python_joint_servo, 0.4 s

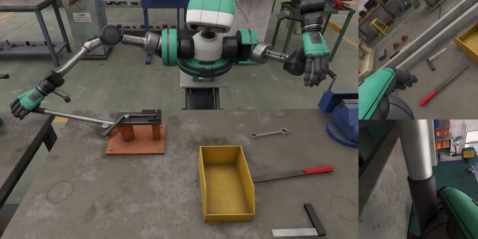R joints -15 117 -31 58 -112 1 -148, 434 -874 54, -2 -71 -70, 97 -19 16, 23, tips 15 27 124, 21 65 125, 4 64 125, -12 65 122, -28 67 109. L joints 104 39 -34 86 57 -115 26, 565 266 327, 1 0 -100, -100 -1 -1, 96, tips 15 12 123, 21 -106 124, 4 -106 125, -13 -107 122, -28 -104 102. Torso joints 162. Camera 1270 -165 707, -77 1 -64, 1 100 0
right.servo_j([-0.259, 2.042, -0.536, 1.007, -1.961, 0.016, -2.588])
right.gripper.move(0.023)
right.move_thumb(0.015, 0.027, 0.124)
right.move_index(0.021, 0.065, 0.125)
right.move_middle(0.004, 0.064, 0.125)
right.move_ring(-0.012, 0.065, 0.122)
right.move_little(-0.028, 0.067, 0.109)
left.servo_j([1.817, 0.673, -0.598, 1.498, 0.990, -2.009, 0.456])
left.gripper.move(0.096)
left.move_thumb(0.015, 0.012, 0.123)
left.move_index(0.021, -0.106, 0.124)
left.move_middle(0.004, -0.106, 0.125)
left.move_ring(-0.013, -0.107, 0.122)
left.move_little(-0.028, -0.104, 0.102)
torso.move(0.162)

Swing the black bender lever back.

right.servo_j([-0.419, 2.115, -0.493, 0.967, -1.879, 0.024, -2.539])
right.gripper.move(0.008)
right.move_thumb(0.016, 0.054, 0.117)
